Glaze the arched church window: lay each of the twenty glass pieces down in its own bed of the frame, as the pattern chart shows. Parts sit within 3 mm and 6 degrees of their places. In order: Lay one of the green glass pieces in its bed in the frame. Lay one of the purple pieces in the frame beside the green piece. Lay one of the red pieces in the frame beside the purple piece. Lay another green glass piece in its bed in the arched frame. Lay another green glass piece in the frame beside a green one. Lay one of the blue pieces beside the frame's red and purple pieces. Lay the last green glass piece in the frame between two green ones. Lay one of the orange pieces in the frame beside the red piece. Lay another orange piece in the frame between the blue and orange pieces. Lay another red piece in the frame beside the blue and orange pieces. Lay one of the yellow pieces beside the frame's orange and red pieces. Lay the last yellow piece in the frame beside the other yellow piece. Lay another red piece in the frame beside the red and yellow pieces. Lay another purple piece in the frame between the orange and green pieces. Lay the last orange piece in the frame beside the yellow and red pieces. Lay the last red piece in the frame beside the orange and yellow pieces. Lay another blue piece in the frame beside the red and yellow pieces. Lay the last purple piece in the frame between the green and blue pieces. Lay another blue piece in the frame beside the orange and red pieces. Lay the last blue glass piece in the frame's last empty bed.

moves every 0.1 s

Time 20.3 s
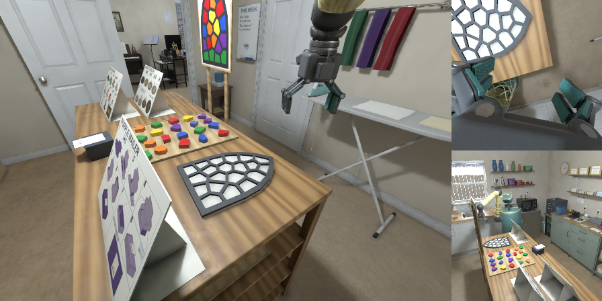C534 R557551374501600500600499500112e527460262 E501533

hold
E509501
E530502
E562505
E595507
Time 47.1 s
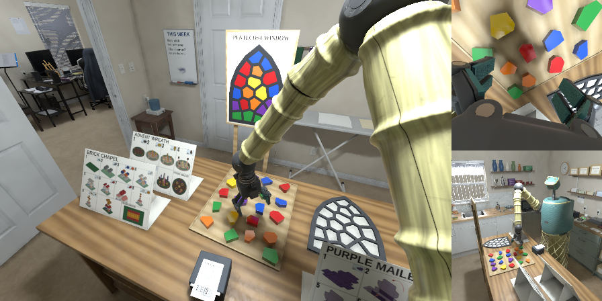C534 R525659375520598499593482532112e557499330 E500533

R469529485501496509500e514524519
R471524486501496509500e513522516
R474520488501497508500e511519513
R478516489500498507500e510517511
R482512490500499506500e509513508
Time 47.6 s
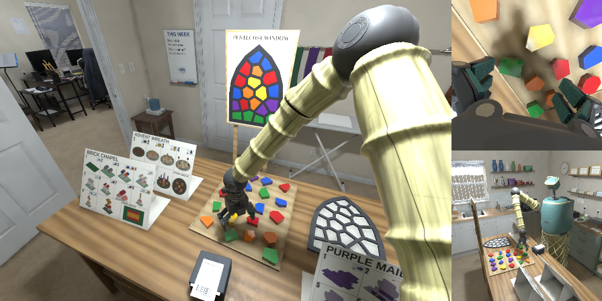C534 R510672368505600500592495538112e562511339 E500533

R487509492500499505500e507510506
R491505495500499504500e505507504
R496502497e504503502
hold
hold
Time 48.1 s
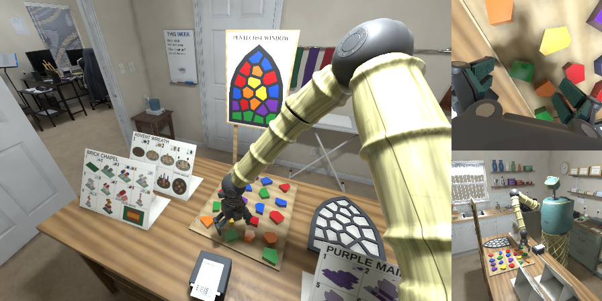C534 R506675365500600500592500539112e564514341 E500533

R496499502500500500460
R493500503500500500460
R492500503500501500460
R493501503500501500464
R496506501
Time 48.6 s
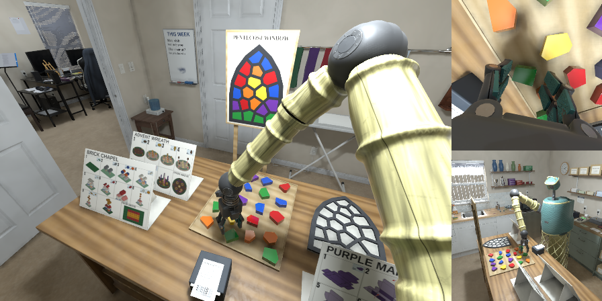C534 R503675367500600500592500538062e563515341 E500533

R499512500
R500518500
R500520500
R500517500e493512507
R499511500
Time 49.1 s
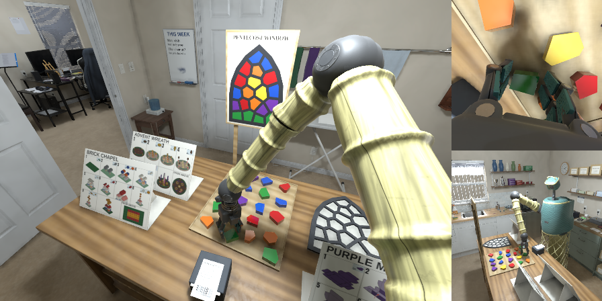C534 R503684367500600500592500538062e558521345 E500533

R500507499
R500503500
hold
hold
R500500499500500500479
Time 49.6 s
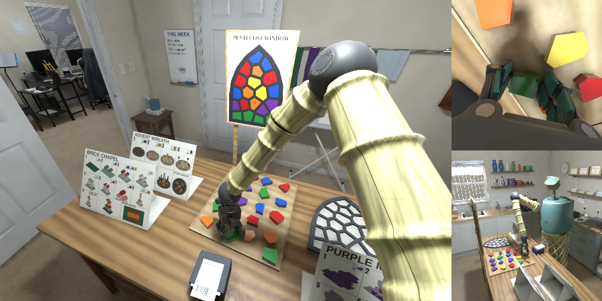C534 R502686367500600500592500538062e557522346 E500533

hold
hold
hold
hold
hold
R500494500
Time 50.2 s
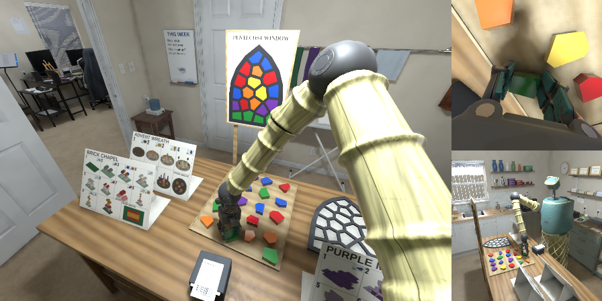C534 R502686367500600500592500538052e557522346 E500533

R500488500
R501480500
R504474500
R516473504500503500500e529484488
R532476507500507500500e539485487
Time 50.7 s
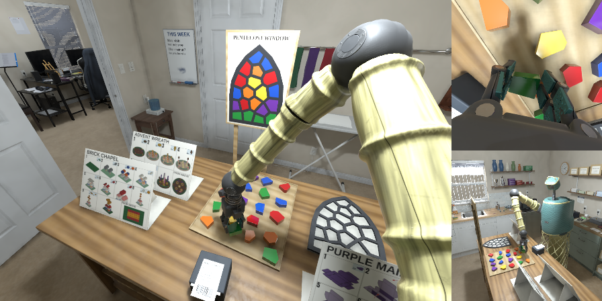C534 R508674368500600501594500535052e565514341 E500533

R545481509499510500500e544488487
R552486510499512500500e544490486
R554491509500514500500e541492485
R555493506500516500500e538493484
R557495503500518499500e535493483
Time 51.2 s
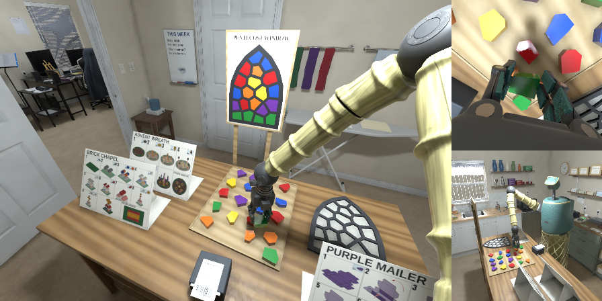C534 R537668373499600500600501509052e588509333 E500533

R557498500500518499500e533494483
R557499496500518499500e531494482
R557500493499518499500
R556501489500517500500
R555502486500516500500e528495480
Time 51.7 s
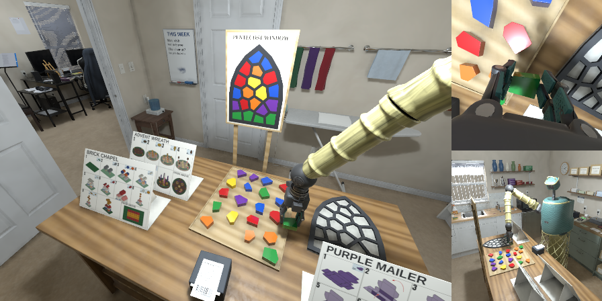C534 R569668370499600500597501475052e607506322 E500533

R553503483500514499500e526496481
R551505481499512499500e525498482
R546507482499509499500e522500484
R539509483500506499500e519503487
R528512488500503499500e512505496
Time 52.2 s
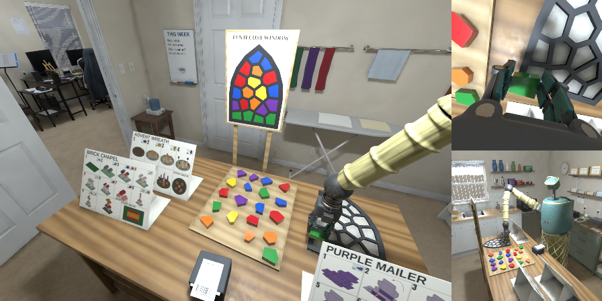C534 R594672360500600500591501458052e621506313 E500533

R517514493
R507515497
R501513498
R499508499
R499504500
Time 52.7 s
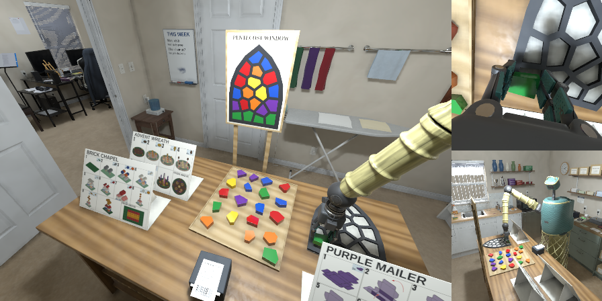C534 R598679359500600500591500458052e621510317 E500533

hold
hold
R499500500
hold
hold
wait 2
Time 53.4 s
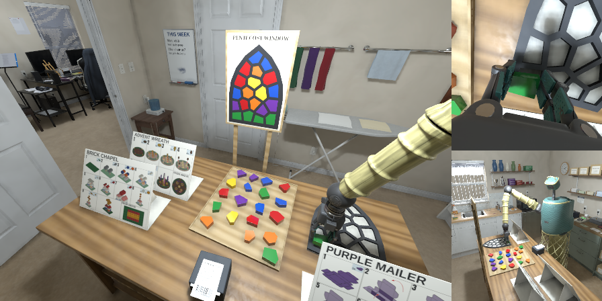C534 R598679359500600500591500458052e620510317 E500533

R505499500
R509500499500499500500
R506503499
R502505500
R499506501
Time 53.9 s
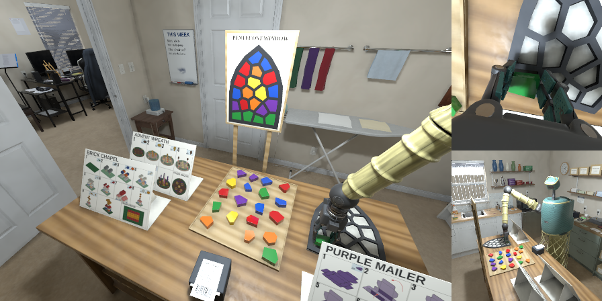C534 R600681359500600500591500459052e622512317 E500533

R499505500
R500503500
R500501500
hold
hold
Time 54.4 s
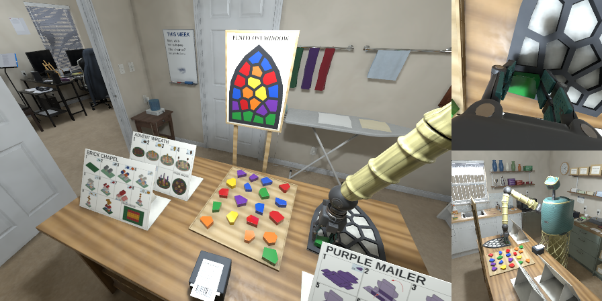C534 R600683359500600500591500459052e621513319 E500533

hold
hold
hold
R499499499
hold
hold
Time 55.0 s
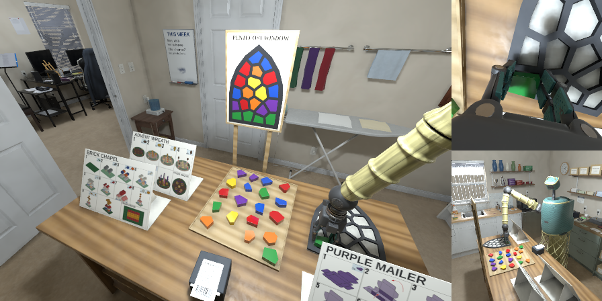C534 R600683359500600500591500459052e621513319 E500533

hold
R500501499
hold
R499501500
R499501500
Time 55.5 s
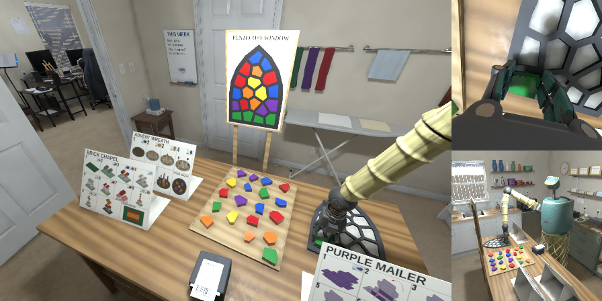C534 R600683359500600500591500459052e621513319 E500533

R499503499e502504501
R500505499e502505502
R500505500
R499505500
hold
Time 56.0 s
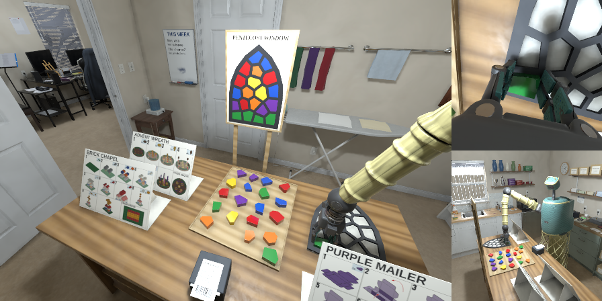C534 R600686359500600500591500459052e620515321 E500533

hold
hold
R500501499500500500510
R500501499500500500507
hold
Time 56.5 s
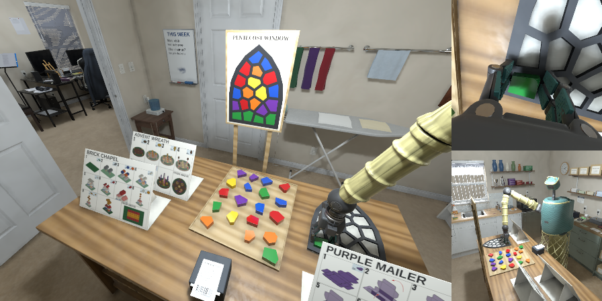C534 R600686359500600500591500459059e620515321 E500533

hold
R499496500
R499491500
R498485502
R496478506500501500500
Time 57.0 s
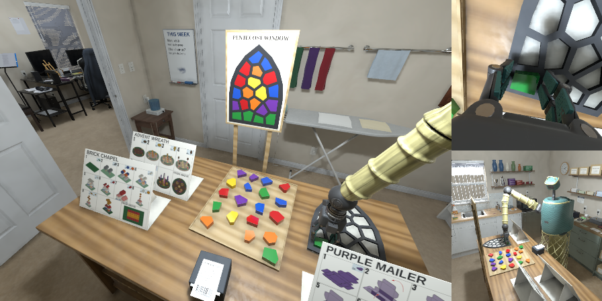C534 R600681359500600500591500459059e621513319 E500533

R489475516500502500483
R479478529500503500500e499496497
R472483540500505500500e492503508
R467488547500507500500e483507518
R465492550500508500500e477510524
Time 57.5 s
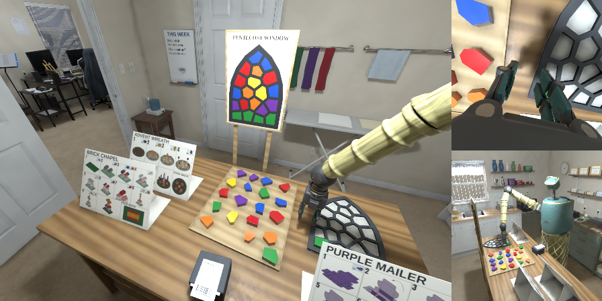C534 R586671379500600500587500450042e618511320 E500533

R464496551500508500500e474513527
R464498551500509500500e473516528
R464499551501510500500e471517527
R464500552501510500500
R464500552501510500500
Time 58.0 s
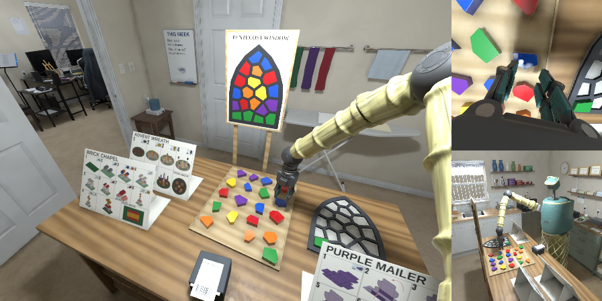C534 R565671407501600499576499436042e602520335 E500533

R463500552501509501500
R464500552501509500500e470525524
R465501552501509500500
R465502552501508500500
R466504549501506500500
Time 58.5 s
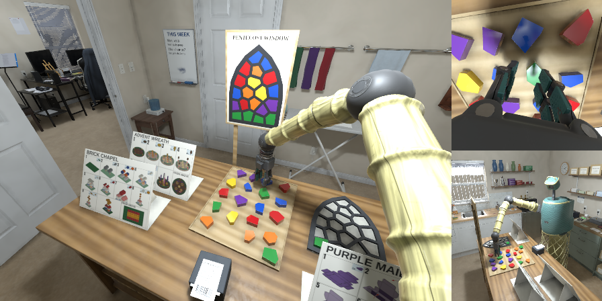C534 R545672435500600499565499424042e583535348 E500533

R469506545502505500500e469534519
R474508537502504500500e474533516
R481510529e479529512
R488511520
R495512510
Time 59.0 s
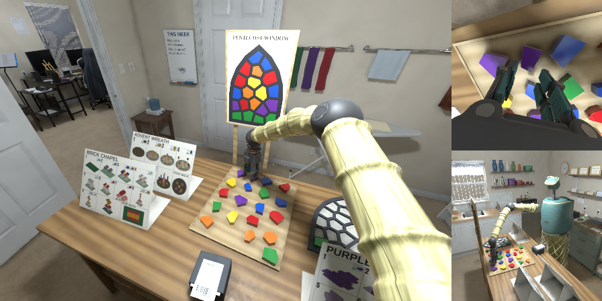C534 R533677451500600499562500421042e569552356 E500533

R499510503
R501506501
R501504500
hold
hold
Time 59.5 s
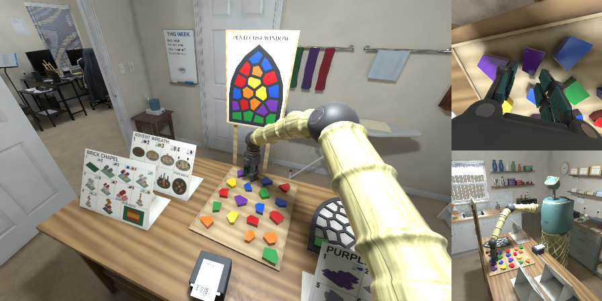C534 R533680452500600500562500421042e568555357 E500533

hold
hold
hold
R502504500
R503508500
R502511500
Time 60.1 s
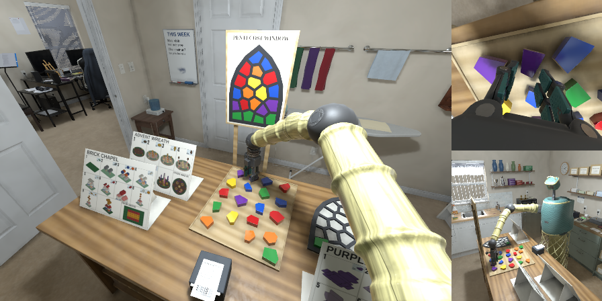C534 R534682452500600500562500421042e569556358 E500533

R501510500
R500508499
R500504499
R500502499
R500501500500500500479
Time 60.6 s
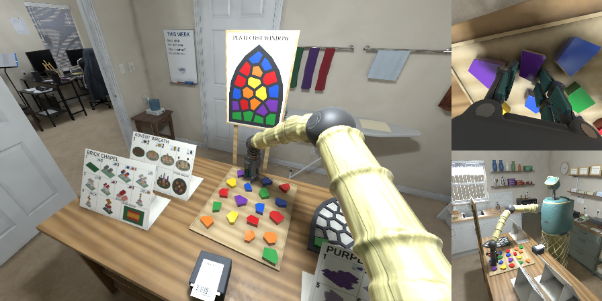C534 R534685452500600500562500421042e568559358 E500533

hold
hold
hold
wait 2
R499494500
R500487499
